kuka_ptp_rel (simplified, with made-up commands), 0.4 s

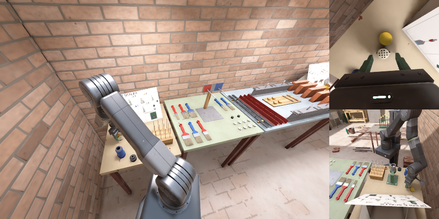R joints -64 60 79 0 42 -18, 360 465 32, -1 0 -100, 99 -14 -1, 65. Torso joints 487. Base. Camera -86 18 768, 74 14 -66, 19 -98 0

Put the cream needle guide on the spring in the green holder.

PTP_REL {A1 -0.47, A2 2.20, A3 -0.55, A4 -0.10, A5 -1.49, A6 -0.07}
